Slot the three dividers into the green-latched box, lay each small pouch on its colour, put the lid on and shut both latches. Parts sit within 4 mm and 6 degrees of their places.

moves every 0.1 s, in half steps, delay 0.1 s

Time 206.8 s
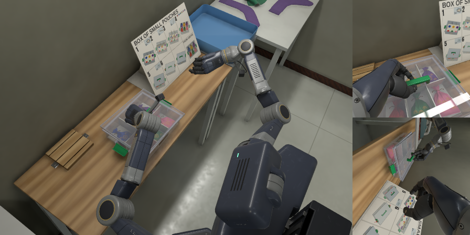C552 R543725496436557551437500422024t515519625i515574626m506544574r490540566l479539560e621722429 L488745439528586542583500445003t515466624i516440626m507455562r490457555l478459551e474731332

L501512494506494501500
L501510494
L501510496
L501510496
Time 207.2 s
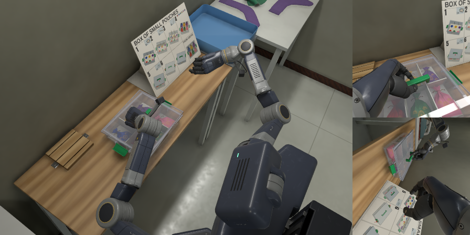C552 R543725496436557551437500422024t515519625i515574626m506544574r490540566l479539560e621722429 L488747438526585545585502447003t516466624i516440626m507455562r490457555l478459551e474733331

L501508496t501485495
hold
hold
L500500498
L500494498
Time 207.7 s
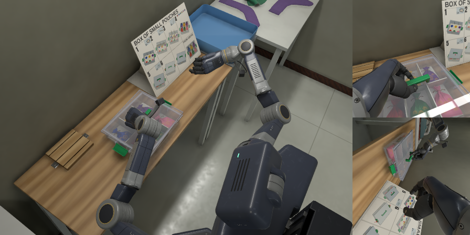C552 R543725496436557551437500422024t515519625i515574626m506544574r490540566l479539560e621722429 L488748438526585546585503447003t517466624i516440626m507455562r490457555l478459551e474734330

L500490498
L501486496
L503488496
hold
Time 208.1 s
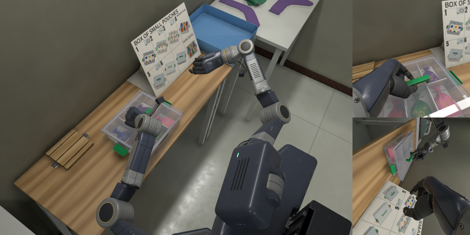C552 R543725496436557551437500422024t515519625i515574626m506544574r490540566l479539560e621722429 L488746438526585545585502447003t516466624i516440626m507455562r490457555l478459551e474733331

hold
hold
L500500498502504502500
L500502498501508504500
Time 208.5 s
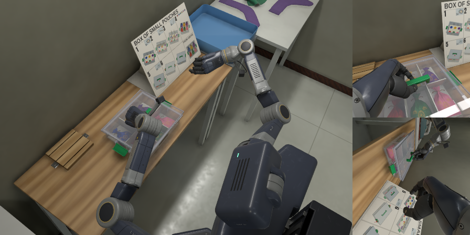C552 R543725496436557551437500422024t515519625i515574626m506544574r490540566l479539560e621722429 L488746438526585545585502447003t516466624i516440626m507455562r490457555l478459551e474733331

L501506496501506504500
L501508496502504502500
L500510498t501486496i503516494
L500508498
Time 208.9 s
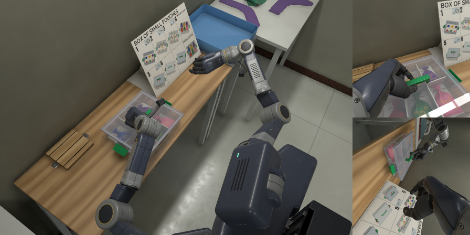C552 R543725496436557551437500422024t515519625i515574626m506544574r490540566l479539560e621722429 L488748438526586545582505443003t516466624i516440626m507455562r490457555l478459551e474734330

hold
L503500496
hold
hold
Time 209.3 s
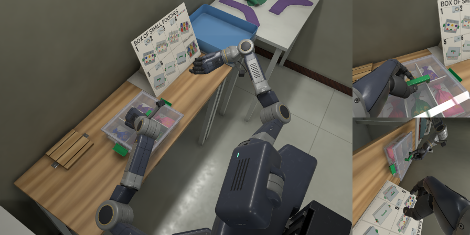C552 R543725496436557551437500422024t515519625i515574626m506544574r490540566l479539560e621722429 L488749438526586545582505443003t516466625i516441626m507455562r490457555l478459551e474735330

L500500498
L500502498t500489497i501512496
Lt500496499i500504499
Lt500501500i500499500
Lt500502500i500498500
Lt500503500i500497500
